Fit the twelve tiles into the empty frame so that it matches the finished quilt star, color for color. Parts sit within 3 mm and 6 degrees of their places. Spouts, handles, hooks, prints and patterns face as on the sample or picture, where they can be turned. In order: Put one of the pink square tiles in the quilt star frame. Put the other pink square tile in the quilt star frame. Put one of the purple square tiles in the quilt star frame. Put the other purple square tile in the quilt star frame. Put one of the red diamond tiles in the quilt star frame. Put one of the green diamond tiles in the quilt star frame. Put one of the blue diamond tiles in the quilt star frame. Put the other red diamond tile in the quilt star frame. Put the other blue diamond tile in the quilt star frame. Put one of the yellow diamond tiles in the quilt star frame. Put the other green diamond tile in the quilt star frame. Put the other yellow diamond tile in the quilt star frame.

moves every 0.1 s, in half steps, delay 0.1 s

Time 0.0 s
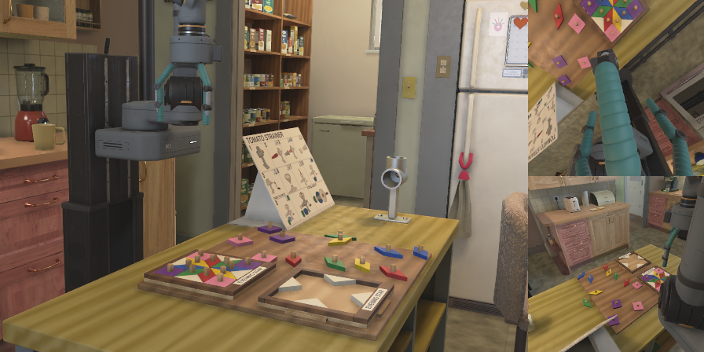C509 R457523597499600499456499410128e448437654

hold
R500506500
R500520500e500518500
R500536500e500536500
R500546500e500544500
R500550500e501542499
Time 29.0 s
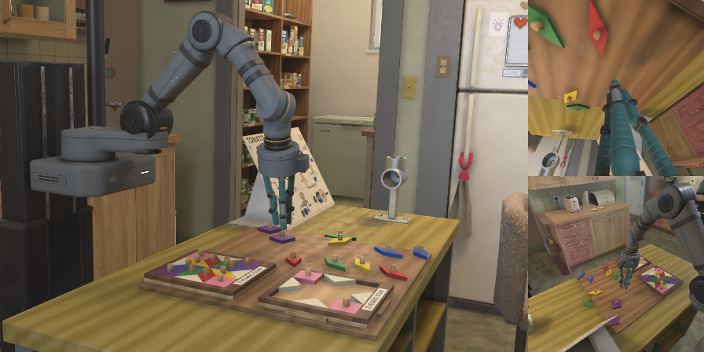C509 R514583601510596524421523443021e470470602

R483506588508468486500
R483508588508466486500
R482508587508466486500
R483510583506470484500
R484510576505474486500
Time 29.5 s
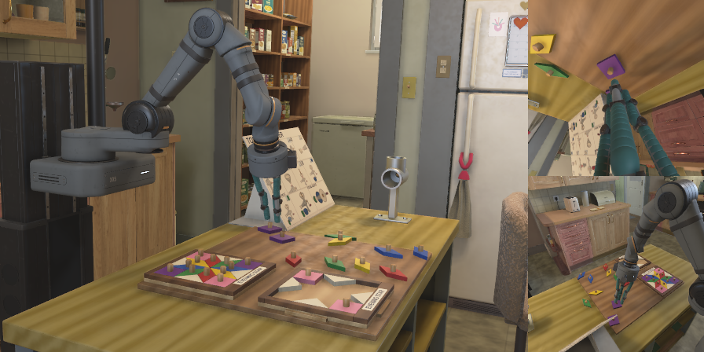C509 R509585625513593534446535423021e469467611

R488510563504476487500
R490510548504482490500
R494510533504488493500
R496508519501492496500
R497506509501496499500
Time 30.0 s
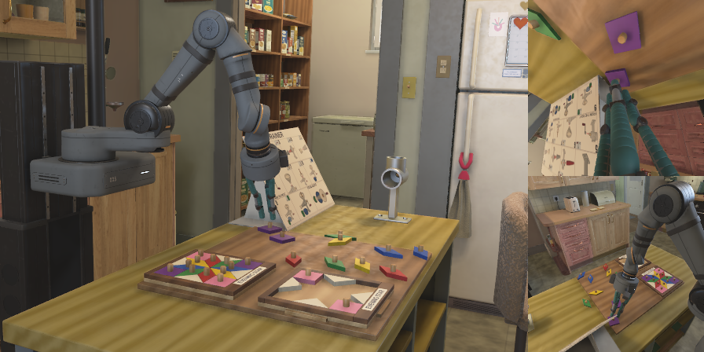C509 R506588641516590540466543416021e471468619

hold
R500500500
hold
hold
R506502500
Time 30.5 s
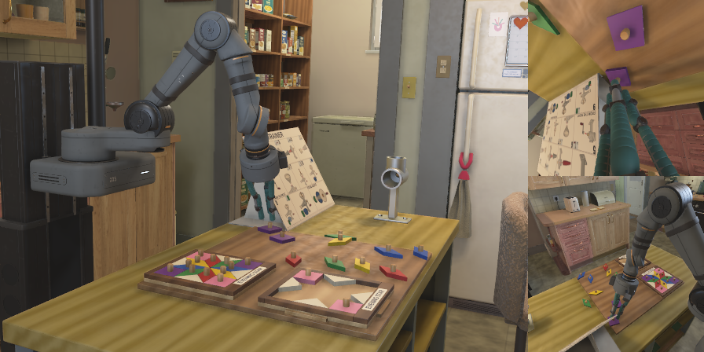C509 R506589642515590541468543416021e471468619

R508504500
R508508500
R506512500
R503516500
R501518499
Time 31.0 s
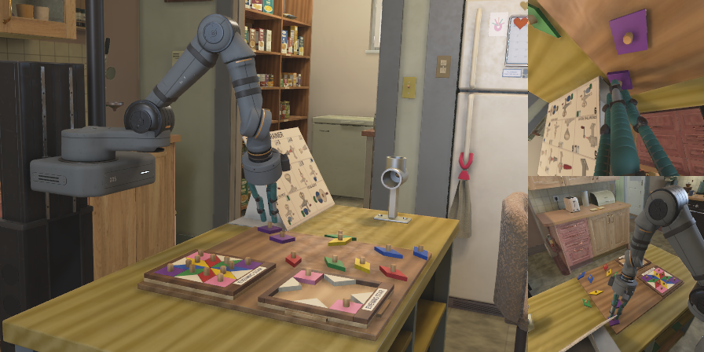C509 R508591642515590541468543416021e473470619

R500516500
R500512500
R500506500
R500504500
hold
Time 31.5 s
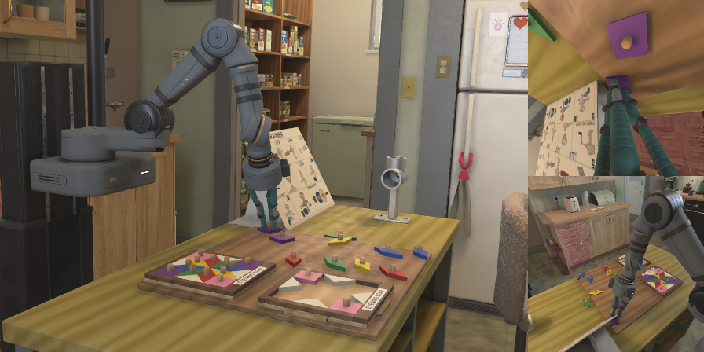C509 R508594642515590541468544416021e476473618

hold
R500500500500500500479
hold
hold
hold
hold
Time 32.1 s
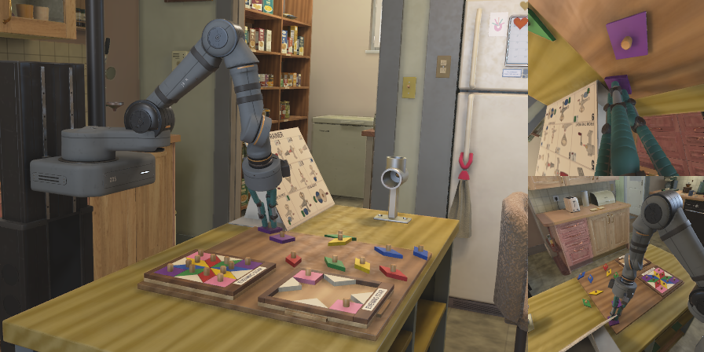C509 R508594642515590541468543416013e476473618

hold
R500496500
R501480493500502500500
R505464480500506500500
R518462451500514500500
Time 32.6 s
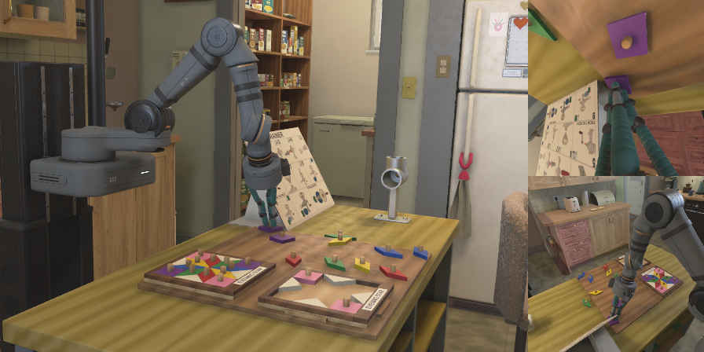C509 R508592641516590540467543416012e475471618

R530468421500520500500
R537478404503524500500
R539484399503528500500
R537488398500528500500
R537490401499528499500
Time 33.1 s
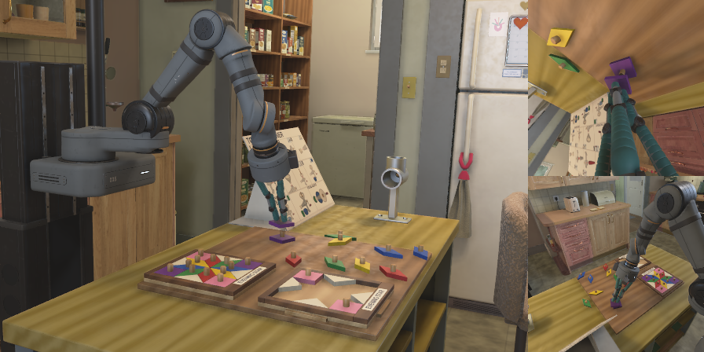C509 R516585621523590538452544424012e470469606

R539492399499528499500
R539494399499528499500
R539494399499528499500
R539496399499530499500
R539496399499530499500
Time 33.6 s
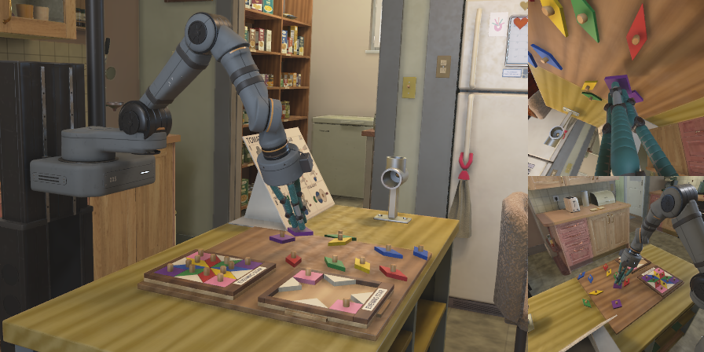C509 R526583593532590530434544439012e469472592

R539498399499528499500
R539500399499528499500
R539500399499528499500
R539500399499528499500
R539500399499528499500
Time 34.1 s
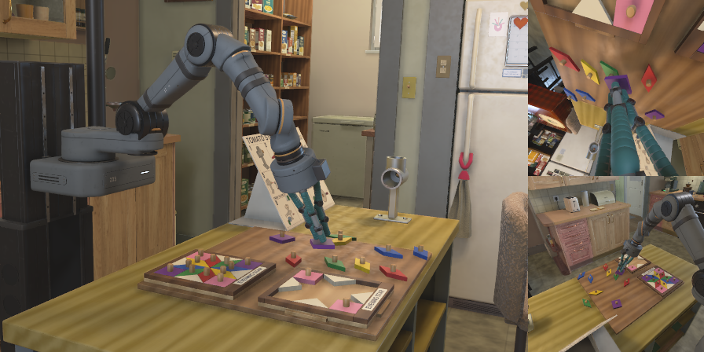C509 R536582565539590520420544459012e471480580

R540502401499528499500
R540506401499528499500
R538508407499528499500
R535508412500526497500
R531512428500520497500
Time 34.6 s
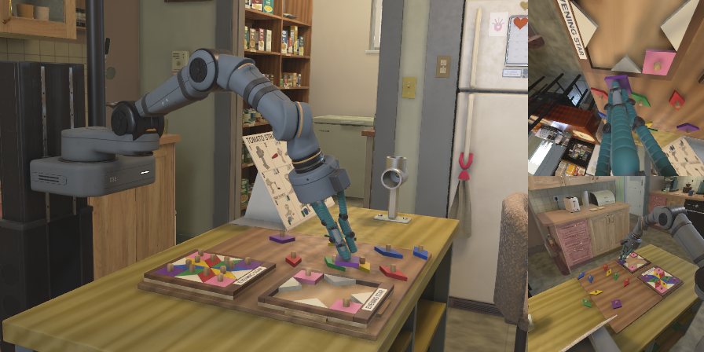C509 R546583538542590509412543481012e474494568

R523516445499516499500
R514518470
R507518490
R501512499
hold
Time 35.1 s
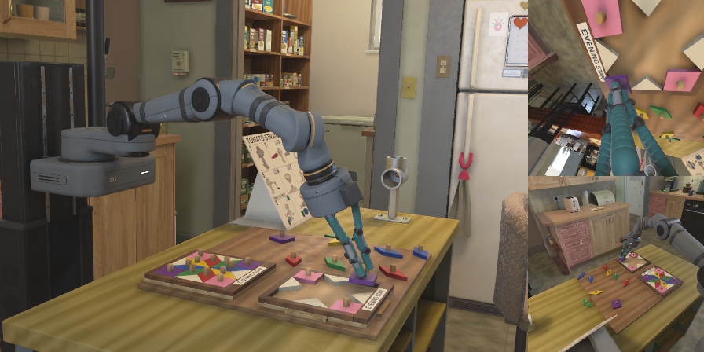C509 R551588526544590504411544492012e476508561

R500500500
hold
hold
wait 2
R500502500499502499500
R499504499
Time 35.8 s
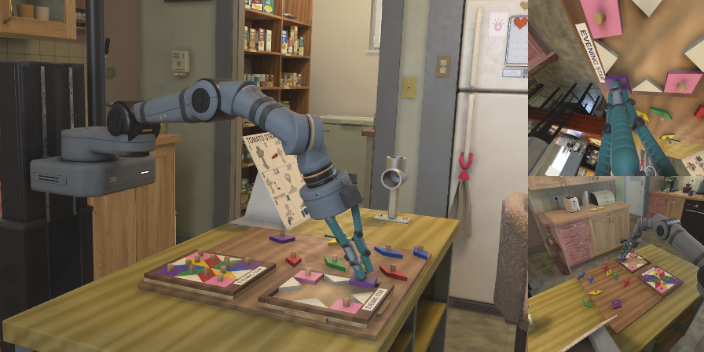C509 R551588526544590503411544492012e476508561

R499506499
R500510500
R503512500501504499500
R506510503501510499500
R506508503500514500500
